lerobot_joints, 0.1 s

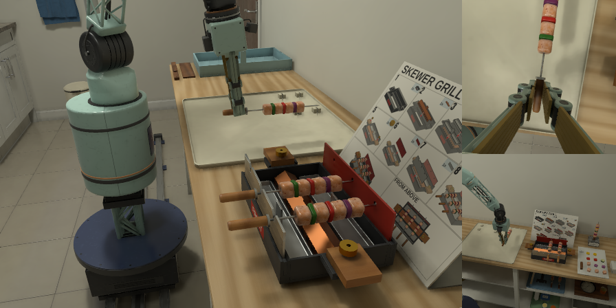R joints 53 18 129 14 29 -63, 403 -426 121, 14 1 -99, -2 -100 -2, 15. Torso joints 16. Base. Camera 186 -1410 482, 17 88 -45, 98 -21 -3
{"j1.pos": 52.8, "j2.pos": 18.4, "j3.pos": 128.8, "j4.pos": 13.8, "j5.pos": 29.4, "j6.pos": -63.3, "grip.pos": 8, "t1.pos": 16.2, "forward.pos": 0.0, "left.pos": 0.0, "turn_left.pos": 0.0}

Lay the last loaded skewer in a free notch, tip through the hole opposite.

{"j1.pos": 56.9, "j2.pos": 19.3, "j3.pos": 123.9, "j4.pos": 8.1, "j5.pos": 33.8, "j6.pos": -61.7, "grip.pos": 5, "t1.pos": 16.2, "forward.pos": -0.1, "left.pos": 0.0, "turn_left.pos": 0.0}
